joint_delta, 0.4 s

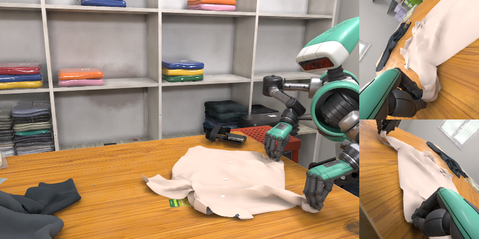R joints 109 -1 -96 119 45 -60 66, 291 243 19, 7 16 -99, 37 91 17, 0, tips 15 44 124, 21 51 126, 4 44 124, -13 47 122, -28 49 109. L joints -34 1 96 137 80 -76 -33, 146 561 28, 7 23 -97, -94 -31 -14, 0, tips 14 -40 125, 21 -52 126, 5 -49 125, -13 -47 122, -28 -49 109. Torso joints 109. Camera 172 1434 484, 39 -88 -27, -91 -41 1

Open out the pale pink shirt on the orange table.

R499501500500500501500500t507541474i497474486m501491494r500500500l500500500 L434526577517608385615500t507454471i497527486m501511493r500500500l500499500
